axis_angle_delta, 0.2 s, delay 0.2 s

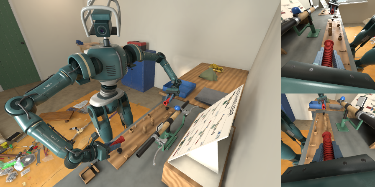R 381 -275 92, 11 92 -38, 96 0 28, 28. L 377 281 91, 12 -91 -40, -96 0 -29, 28. Base. Camera 768 -539 656, -56 67 -49, 77 64 0

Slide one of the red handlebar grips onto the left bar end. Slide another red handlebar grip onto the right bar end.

right position: 6.8 -5.5 3.6; rotation: 0.00 -1.00 0.01 16.4; gripper: 2.8
left position: 7.0 5.5 3.5; rotation: 0.04 -1.00 0.01 16.2; gripper: 2.8
